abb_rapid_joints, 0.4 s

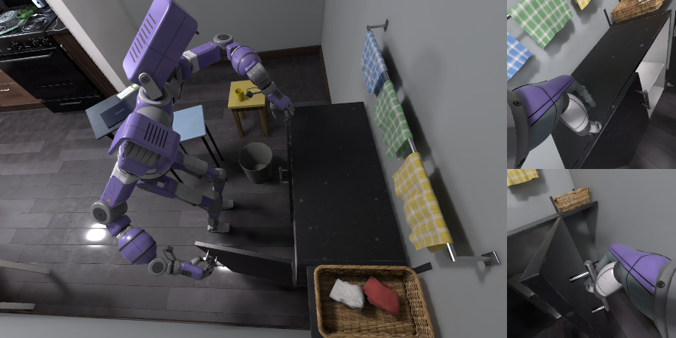R joints -25 22 37 87 -50 40 138, 195 -452 694, 51 57 -64, 75 -67 0, 0, tips 13 40 123, 21 45 124, 7 48 124, -12 53 121. L joints 100 54 -77 116 59 -61 36, 517 130 922, 0 0 -100, -88 48 0, 32, tips 15 -23 124, 21 -70 125, 4 -70 125, -13 -71 122. Torso joints 406. Base. Camera 541 -646 1750, -15 52 -84, 99 4 -15
T_ROB_R: MoveAbsJ [-24.8,21.7,36.9,86.5,-49.5,39.7,138.2], vmax, fine, tool0;
T_ROB_R: g_MoveTo 0.0;
T_ROB_R: Set_thumb [13.0,39.8,122.9];
T_ROB_R: Set_index [20.8,44.6,123.6];
T_ROB_R: Set_middle [7.4,47.6,123.6];
T_ROB_R: Set_ring [-11.8,53.4,120.8];
T_ROB_L: MoveAbsJ [99.8,54.4,-77.3,116.2,58.6,-61.4,36.4], vmax, fine, tool0;
T_ROB_L: g_MoveTo 32.2;
T_ROB_L: Set_thumb [15.0,-22.9,124.3];
T_ROB_L: Set_index [20.9,-70.0,125.0];
T_ROB_L: Set_middle [3.8,-70.1,125.0];
T_ROB_L: Set_ring [-12.6,-70.9,121.7];
Set_torso [405.9];
Set_base [0.0,0.0,0.0];

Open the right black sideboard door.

T_ROB_R: MoveAbsJ [-20.5,27.6,39.3,75.2,-48.4,48.2,136.7], vmax, fine, tool0;
T_ROB_R: Set_thumb [21.3,76.3,102.1];
T_ROB_R: Set_index [17.8,24.3,111.9];
T_ROB_R: Set_middle [5.3,39.9,119.1];
T_ROB_R: Set_ring [-11.1,47.2,117.9];
T_ROB_L: MoveAbsJ [99.7,54.4,-77.4,116.1,58.6,-61.4,36.4], vmax, fine, tool0;
T_ROB_L: g_MoveTo 31.9;
T_ROB_L: Set_thumb [15.0,-23.3,123.9];
T_ROB_L: Set_index [21.0,-70.1,124.9];
T_ROB_L: Set_middle [3.9,-70.1,125.0];
T_ROB_L: Set_ring [-12.3,-71.1,121.2];
Set_base [-0.1,0.0,0.0];
